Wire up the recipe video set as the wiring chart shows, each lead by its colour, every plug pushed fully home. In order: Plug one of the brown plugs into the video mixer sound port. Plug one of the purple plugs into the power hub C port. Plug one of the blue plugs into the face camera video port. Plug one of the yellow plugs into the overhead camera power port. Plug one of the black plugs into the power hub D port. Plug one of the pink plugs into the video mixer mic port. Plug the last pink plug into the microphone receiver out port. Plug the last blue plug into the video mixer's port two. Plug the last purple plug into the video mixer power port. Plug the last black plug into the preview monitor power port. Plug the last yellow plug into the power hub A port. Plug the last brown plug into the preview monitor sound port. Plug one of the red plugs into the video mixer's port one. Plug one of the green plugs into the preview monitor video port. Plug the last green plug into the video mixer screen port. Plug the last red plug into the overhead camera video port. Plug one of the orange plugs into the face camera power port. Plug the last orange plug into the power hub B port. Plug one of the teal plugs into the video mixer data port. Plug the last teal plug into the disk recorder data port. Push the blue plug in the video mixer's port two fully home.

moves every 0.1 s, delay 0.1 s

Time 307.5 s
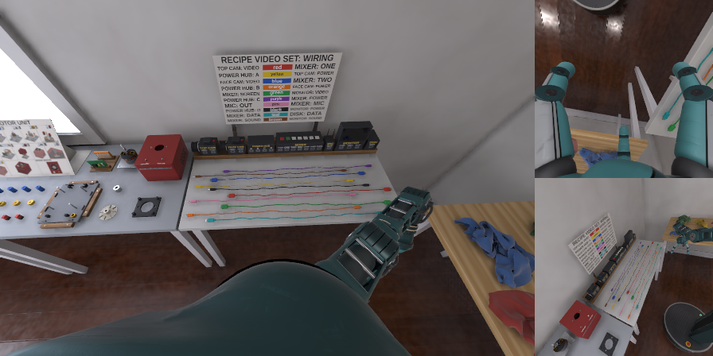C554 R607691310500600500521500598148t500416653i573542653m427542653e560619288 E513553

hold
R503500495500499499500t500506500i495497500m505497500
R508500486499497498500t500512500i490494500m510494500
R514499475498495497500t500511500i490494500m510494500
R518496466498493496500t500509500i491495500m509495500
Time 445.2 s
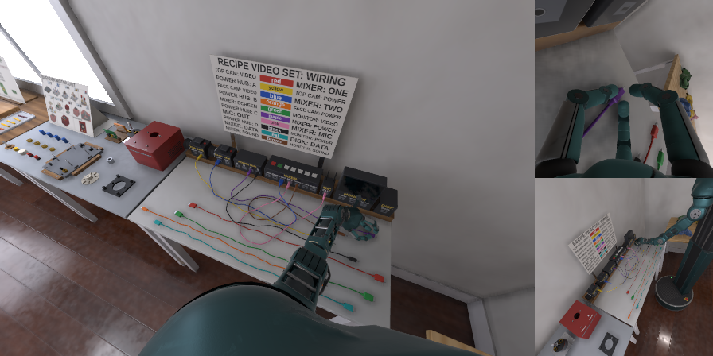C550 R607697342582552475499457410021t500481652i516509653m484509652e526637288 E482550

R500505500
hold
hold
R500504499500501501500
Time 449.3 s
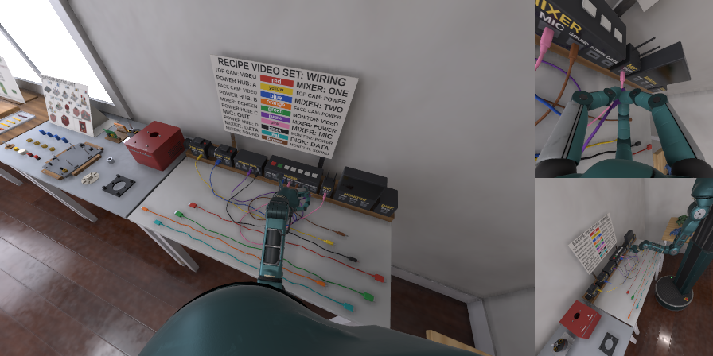C550 R538670369573545552568457441001t500488652i501500646m488507651e501652265 E482550

R453504526500482501500t499518489i490495493m521484484
R454507527499482500500t499520489i489494492m522483483
R456510529499481500500t499522486i487493489m524481480
R458514530498481501500t499522487m524481480
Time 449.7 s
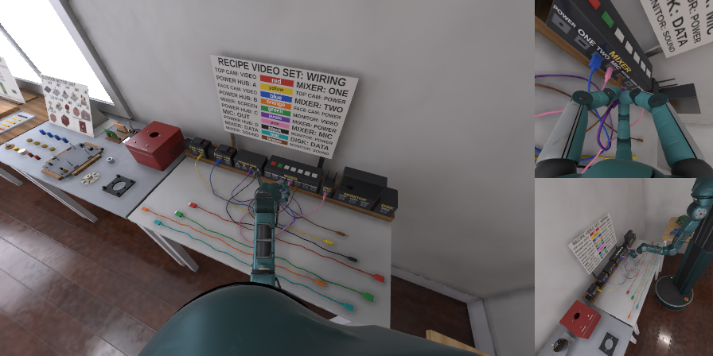C550 R517672381557545569581456461001t500488652i501500646m488507651e499651270 E482550

R465518530498482501500t499522487m524481480
R474520528499484500500t499522487i487493490m524481480
R483518522499487500500t499522487m524481480
R489514516499491501500t499522486m524481480
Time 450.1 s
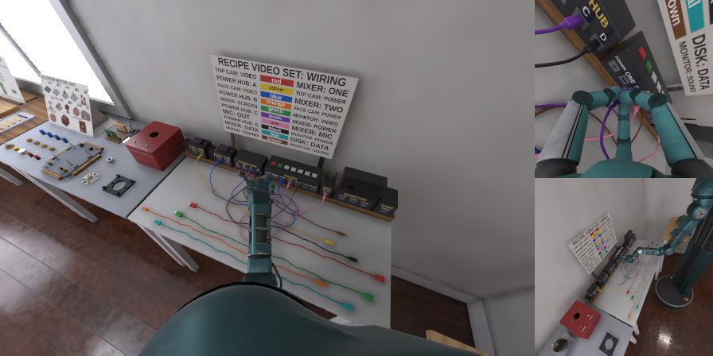C550 R501679394538547580588456484001t500488652i501500646m488507651e497648279 E482550

R494509510499494501500t499522486m524481480
R497505505499497500500t499520488i490495492m522482482
R499502502t499515491i495498497m517485487
R500501501500499500500t499516491m517484487
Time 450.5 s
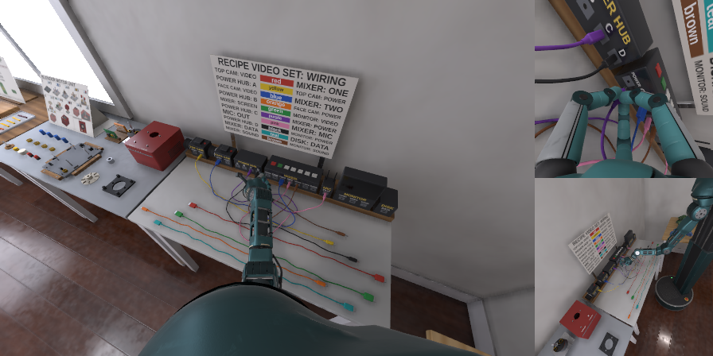C550 R497684399530548582589456494001t500488652i501500646m488507651e498645284 E482550

Rt499516491m517484487
R500500500t499516491m517484487
Rt499516491m517484487
Rt499516491m517484487
Rt499516491m517484487
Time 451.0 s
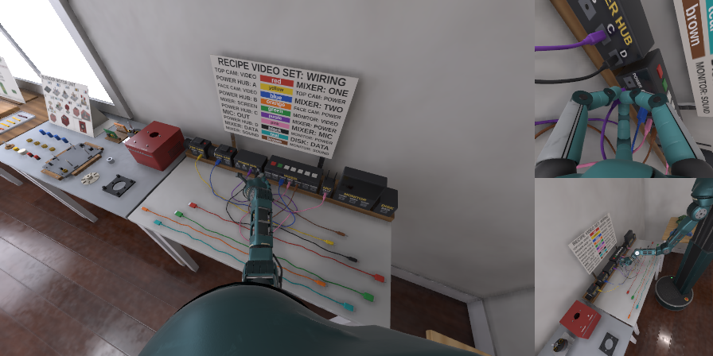C550 R497684399529548583590456494002t500487652i501501646m488507651e498645284 E482550

Rt499516491m517484487
Rt499516491i496498497m517484486
R501500501t499516491m517484487
R501500503500501500500t499516491m517484487
R502500505499502501500t499516491i496498498m517483487
R502500506499503501500t499516491m517483486
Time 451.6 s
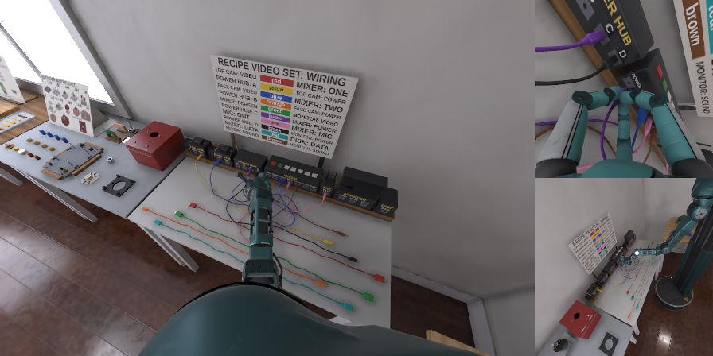C550 R497684400530548582590456494002t500487652i501501646m488507651e498645285 E482550

R502500505t499516491m517483486
R502500505t499516491m517483486
R502500505t499516491m517483486
R502500505t499516491m517483486
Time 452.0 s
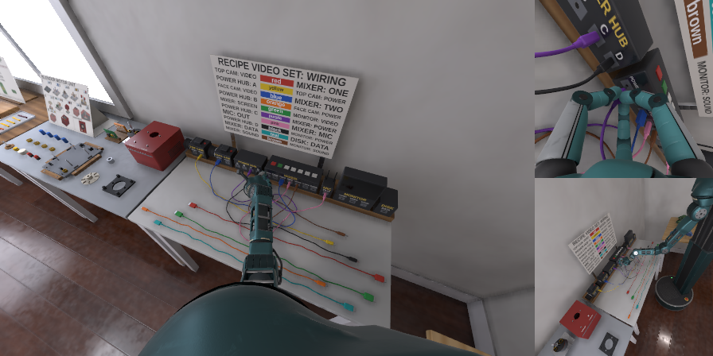C550 R498684402531549581590456492002t500487652i501501646m488507651e498643288 E482550

R502501504t499516491i496498498m517483486
R503501505t499518490i495498497m519482485
R504501507t498520488i492496495m521481482
R505501508t498522487i490495493m524480480
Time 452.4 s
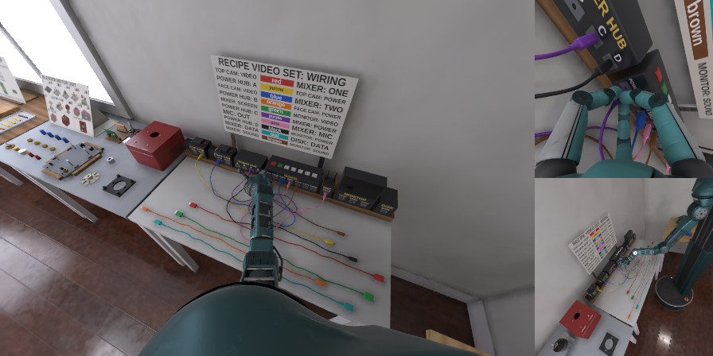C550 R499684404531549581590457492002t500487652i501501646m488507651e498642290 E482550

R505501509t498523486i489494492m525479478
R506501510t498523485m525479478
R506501511t498523486m525479479
R507502512t498521486i490495493m523480480
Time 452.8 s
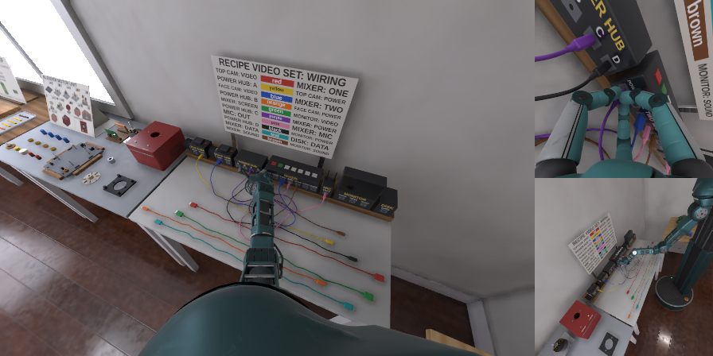C550 R500684406531549581590457492001t500488651i501501646m489507651e499641293 E482550

R506502510t498521487m523480480
Ri485491488m526485481
hold
hold
R502501504
